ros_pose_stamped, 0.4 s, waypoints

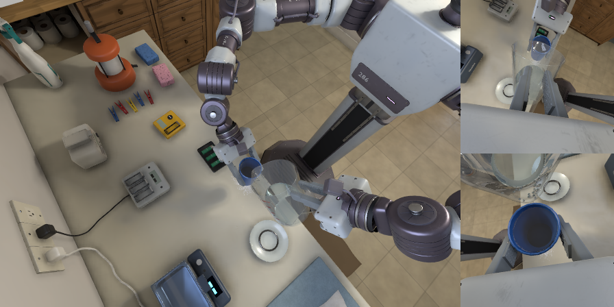R 572 -30 126, -6 74 -67, 100 8 0, 63. L 557 79 269, 14 -66 -74, -98 -22 1, 22. Camera 789 78 760, -30 -29 -91, -80 59 7
right_pose: {position: {x: 0.5716, y: -0.0299, z: 0.1259}, orientation: {x: -0.618, y: -0.672, z: -0.275, w: 0.301}}
right_gripper: {position: 0.0627}
left_pose: {position: {x: 0.5571, y: 0.0788, z: 0.2689}, orientation: {x: 0.728, y: -0.581, z: 0.280, w: 0.231}}
left_gripper: {position: 0.0217}

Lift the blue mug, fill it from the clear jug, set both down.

right_pose: {position: {x: 0.5527, y: -0.0389, z: 0.1023}, orientation: {x: -0.568, y: -0.715, z: -0.255, w: 0.317}}
right_gripper: {position: 0.0483}
left_pose: {position: {x: 0.6184, y: 0.0628, z: 0.2438}, orientation: {x: 0.685, y: -0.538, z: 0.384, w: 0.307}}
left_gripper: {position: 0.0005}
